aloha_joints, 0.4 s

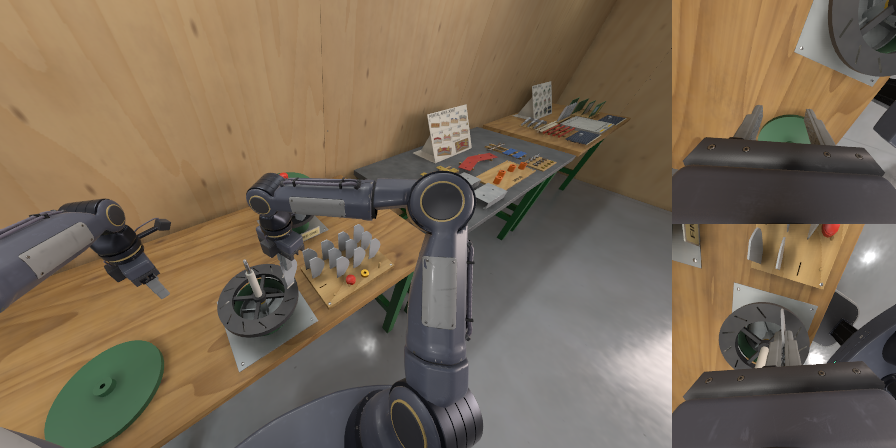R joints -2 38 44 86 -41 84 110, 451 -36 194, 0 -1 -100, -82 -57 1, 2. L joints 7 27 8 80 -24 75 -53, 513 284 177, 0 -1 -100, -86 -51 1, 60. Torso joints 504. Base. Camera 52 -29 672, 70 -26 -66, -35 -94 0
[0.121, 0.466, 0.142, 1.388, -0.419, 1.317, -0.921, 0.55, -0.033, 0.663, 0.776, 1.502, -0.709, 1.461, 1.912, 0.02, 0.504, 0.000, 0.000, 0.000]

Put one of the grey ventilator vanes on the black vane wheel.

[0.121, 0.466, 0.142, 1.388, -0.419, 1.317, -0.921, 0.55, -0.022, 0.671, 0.766, 1.523, -0.716, 1.425, 1.913, 0.00, 0.504, 0.000, 0.000, 0.000]
